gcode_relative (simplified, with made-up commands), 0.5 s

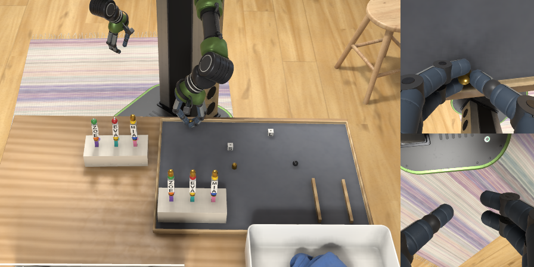R 73 -199 641, 0 -1 -100, 100 0 0, 27, tips 0 -23 145, 12 22 147, -12 22 147. L 378 412 852, 0 0 -100, 44 -90 0, 2, tips 0 11 145, 12 -6 146, -12 -11 147. Base. Camera 1330 1181 2102, -54 -42 -73, -63 78 2

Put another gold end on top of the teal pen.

T1 G91 G1 X0.0 Y0.0 Z0.0 A0.0 B0.0 C0.0 S27.2
T2 G91 G1 X55.4 Y-24.5 Z52.6 A0.4 B-0.1 C16.8 S0.0
